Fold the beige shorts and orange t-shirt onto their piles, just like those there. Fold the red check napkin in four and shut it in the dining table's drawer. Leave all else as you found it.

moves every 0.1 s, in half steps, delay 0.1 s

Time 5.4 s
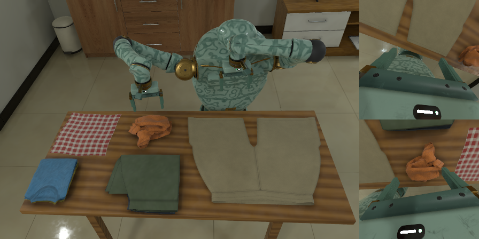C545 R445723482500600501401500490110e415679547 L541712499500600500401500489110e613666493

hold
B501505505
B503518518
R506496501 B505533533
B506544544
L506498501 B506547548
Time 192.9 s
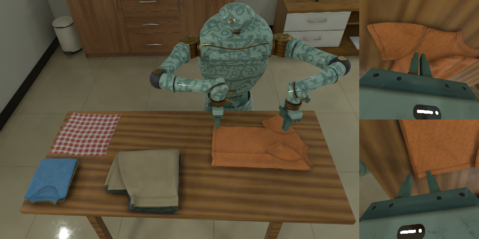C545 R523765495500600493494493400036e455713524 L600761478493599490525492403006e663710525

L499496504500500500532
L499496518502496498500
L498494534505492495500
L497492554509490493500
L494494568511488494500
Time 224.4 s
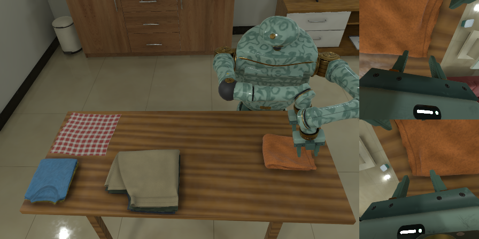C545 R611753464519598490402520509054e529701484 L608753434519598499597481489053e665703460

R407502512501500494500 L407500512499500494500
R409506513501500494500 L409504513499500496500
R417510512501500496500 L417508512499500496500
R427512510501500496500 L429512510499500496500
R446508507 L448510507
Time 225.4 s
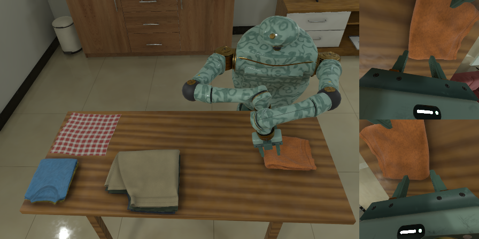C545 R578756468527596490405528509054e494709495 L574755438527596498595473489053e627703464

R500506498 L500506500
R501516496 L500516500e498518498
R501526496 L500524498e498524498
R503530496 L500528498
R503532496 L500530500
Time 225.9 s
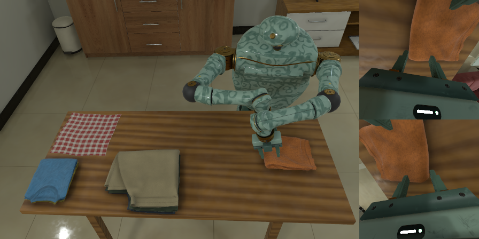C545 R578760467527596490404528509054e494713495 L574760437527596498596473489053e627707463

R502532498 L502532500
R502530500 L502530500
R502526502 L502524500
R502518502 L502518502
R502512502 L502512502
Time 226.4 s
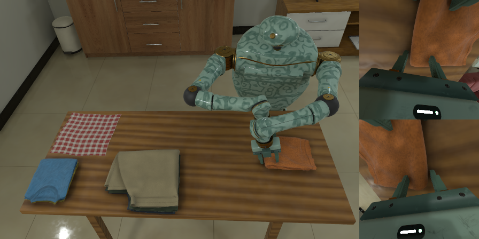C545 R579769467527596490404528509054e495718495 L574768437527596498595473489053e627712463

hold
hold
hold
R506504501500500500493 L504502501500500500493
R510504500 L510502500
R514502498500500500493 L514502498500500500493
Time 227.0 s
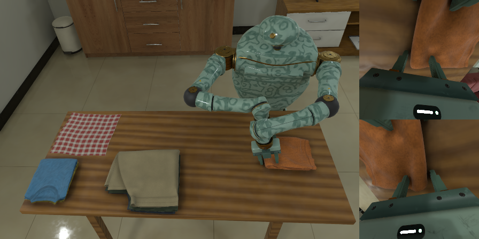C545 R579770467527596490404528509047e496718494 L575769437527596498596473489047e629712463

R514502498 L514500498
R514500500500500500493 L512498500500500500493
R514500500 L512498500
R511498498500500500493 L510500500500500498493
R506498499 L508500501
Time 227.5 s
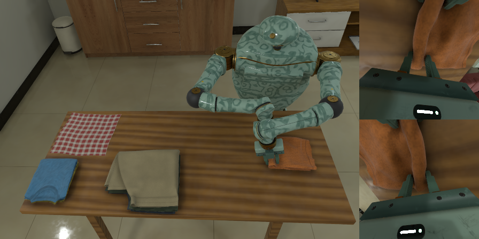C545 R583770466526596490404527509027e499718493 L578769437527596498596473489026e632712462

R502500500500500500493 L504500501500500500493
hold
R502500502500500500493 L500500500500500500493
hold
R500500500500500500494 L500500502500500500495
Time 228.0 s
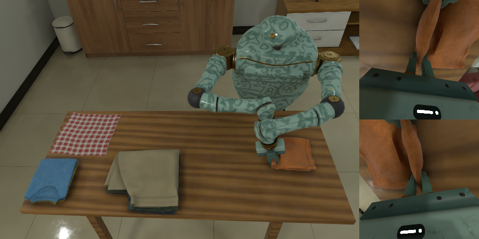C545 R583770466526596490404527509014e499718492 L579769437528596498595472489014e632712461

hold
R500502500500500500497 L500502500500500502496
hold
R500502502500500500497
hold
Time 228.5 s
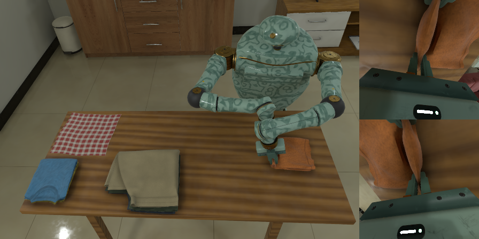C545 R583769466527596490404528509009e499718493 L579769437527596498596473489010e632712461

R500504500500500500497 L498502500500500500497
R500502500 L500500500
R502492500498498498500 L502492500500500498495
R504480501499498494500 L504478501499500494500
R506466499499500492500e493498503 L506464499500500490500
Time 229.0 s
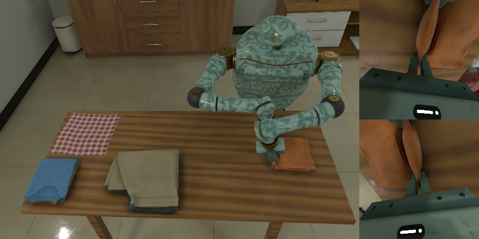C545 R584768466528595490405529508008e498718493 L579767437529596498595471489008e632710462

R510454500500500490500 L511454498500500490500
R516452501499498492500 L514452498499500492500
R518452499499498494500 L518454499499500494500
R518458499499500496500 L518458499499500496500
R518466499501500496500 L516466499499500496500
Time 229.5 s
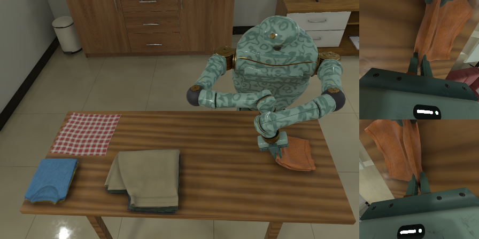C545 R587756466535593490407536508008e499713492 L583755436535594498593465489008e632700463

R516474499 L514476500
R510482500500500498500 L510482500
R506490501 L506490499500500498500
hold
hold
